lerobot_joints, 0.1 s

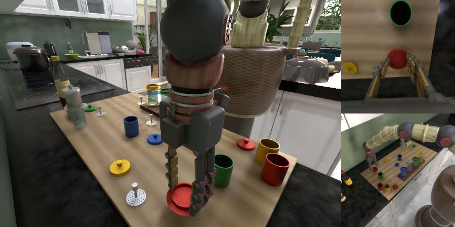R joints -20 64 17 45 1 53 18, 778 277 71, 0 1 -100, -3 100 1, 54. Torso joints 415. Camera 952 423 341, -61 -66 -43, -74 67 1
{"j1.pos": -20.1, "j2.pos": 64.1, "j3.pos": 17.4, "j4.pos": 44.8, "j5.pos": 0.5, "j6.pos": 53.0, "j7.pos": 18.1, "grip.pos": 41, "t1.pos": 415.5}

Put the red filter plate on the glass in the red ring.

{"j1.pos": -18.6, "j2.pos": 54.0, "j3.pos": 23.0, "j4.pos": 54.9, "j5.pos": 0.5, "j6.pos": 47.7, "j7.pos": 16.5, "grip.pos": 34, "t1.pos": 415.4}
